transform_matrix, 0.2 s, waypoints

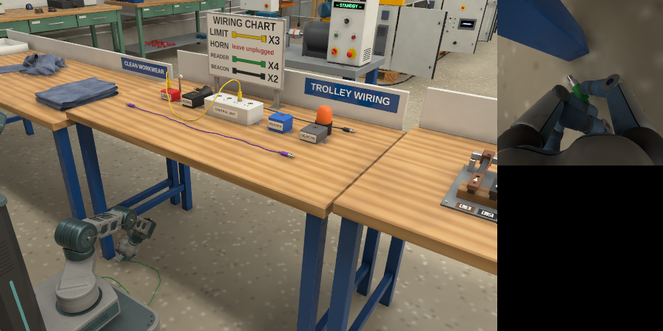R 523 407 40, -21 56 -80, 29 -75 -60, 0, tips 0 22 127, 12 0 155, 0 -18 95, -17 0 157. Base. Camera -477 -1098 1468, 73 50 -46, 57 -82 0
matrix: 0.934 0.285 -0.215 0.523 0.357 -0.748 0.559 0.407 -0.001 -0.599 -0.801 0.040; gripper: 0.000; thumb: 0.000 0.022 0.127; index: 0.012 0.000 0.155; middle: 0.000 -0.018 0.095; ring: -0.017 0.000 0.157
base: 0.000 0.000 0.000

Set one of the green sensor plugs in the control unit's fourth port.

matrix: 0.934 0.285 -0.215 0.519 0.357 -0.749 0.559 0.405 -0.001 -0.599 -0.801 0.048; thumb: 0.000 0.028 0.120; index: -0.006 0.000 0.144; middle: 0.000 -0.023 0.097; ring: 0.004 0.000 0.145
